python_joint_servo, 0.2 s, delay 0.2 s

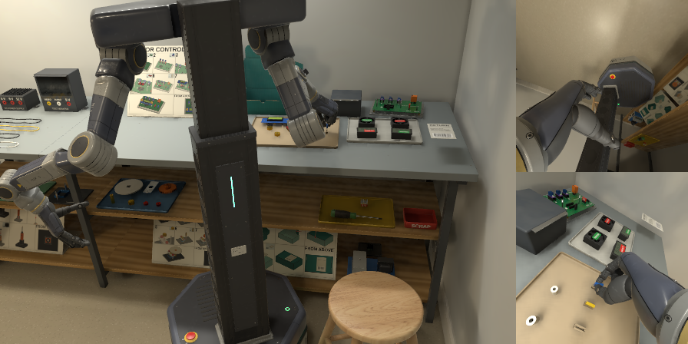R joints -17 -36 42 125 -15 -90 102, 190 -457 839, 22 -10 -97, -44 -90 -1, 0, tips 16 39 123, 19 54 124, 6 45 63, -10 42 57, -22 41 51. L joints -36 -52 76 69 67 -100 56, 25 426 748, 26 -89 -38, 48 -23 85, 96, tips 15 12 123, 21 -106 124, 4 -106 125, -13 -107 122, -28 -104 102. Torso joints 599. Base. Camera -1228 220 1545, 83 -24 -50, -30 -95 -6
right.servo_j([-0.289, -0.628, 0.732, 2.189, -0.262, -1.565, 1.780])
right.gripper.move(0.000)
right.move_thumb(0.016, 0.039, 0.123)
right.move_index(0.019, 0.054, 0.124)
right.move_middle(0.006, 0.045, 0.063)
right.move_ring(-0.010, 0.042, 0.057)
right.move_little(-0.022, 0.041, 0.051)
left.servo_j([-0.622, -0.910, 1.327, 1.201, 1.177, -1.748, 0.981])
left.gripper.move(0.096)
left.move_thumb(0.015, 0.012, 0.123)
left.move_index(0.021, -0.106, 0.124)
left.move_middle(0.004, -0.106, 0.125)
left.move_ring(-0.013, -0.107, 0.122)
left.move_little(-0.028, -0.104, 0.102)
torso.move(0.599)
base.move(0.000, 0.000, 0.000)

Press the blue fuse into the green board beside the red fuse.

right.servo_j([-0.291, -0.621, 0.748, 2.203, -0.257, -1.582, 1.761])
right.move_thumb(0.017, 0.052, 0.118)
right.move_index(0.020, 0.039, 0.118)
right.move_ring(-0.011, 0.043, 0.056)
right.move_little(-0.021, 0.041, 0.051)
